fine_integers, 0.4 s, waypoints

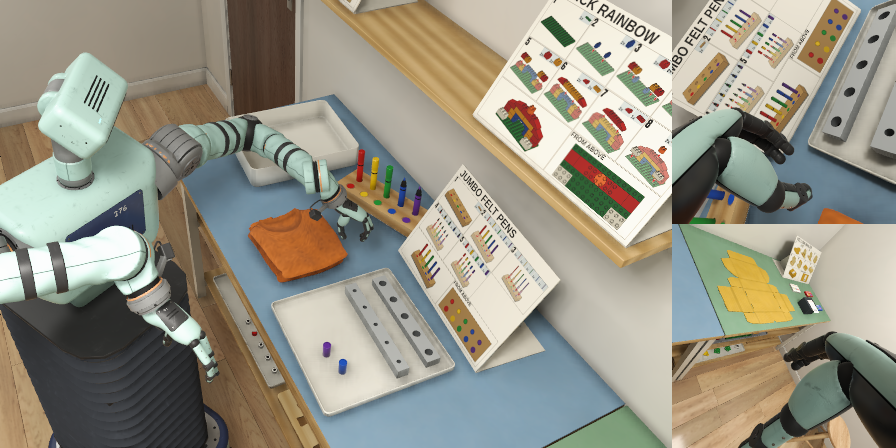R 478 -144 1187, 0 0 -100, 100 0 0, 81, tips 13 -10 103, 18 89 104, 3 90 105. L 371 497 910, 0 1 -100, -82 -58 0, 32, tips 12 -17 104, 18 -62 105, 4 -62 105. Base. Camera 1005 -553 2064, -41 62 -67, 81 58 5
47792,-14375,118737,22223,22201,17,8060,1262,-1035,10330,1783,8899,10428,339,8962,10528,37102,49682,90996,-27837,14378,87,3216,1227,-1691,10434,1766,-6174,10548,379,-6162,10549,0,0,0

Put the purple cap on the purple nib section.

47799,-14414,118721,22227,22209,20,8060,1258,-1031,10331,1785,8896,10429,337,8961,10529,43420,34718,87867,-26374,17116,-40,3234,1242,-1765,10436,1812,-6167,10545,382,-6169,10545,2,-2,0
